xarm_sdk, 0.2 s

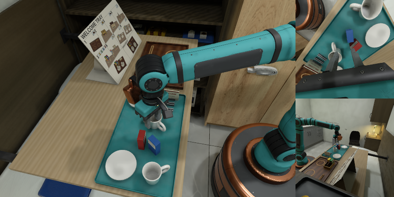R 660 242 141, 1 -1 -100, 50 87 0, 39. Camera 544 644 727, 20 -64 -74, -96 -27 -4
arm.set_servo_cartesian([660.1, 242.2, 140.7, -179.9, 0.4, 150.1])
arm.set_gripper_position(302)

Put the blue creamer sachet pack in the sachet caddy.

arm.set_servo_cartesian([644.1, 281.9, 121.2, -179.8, -0.1, 146.6])
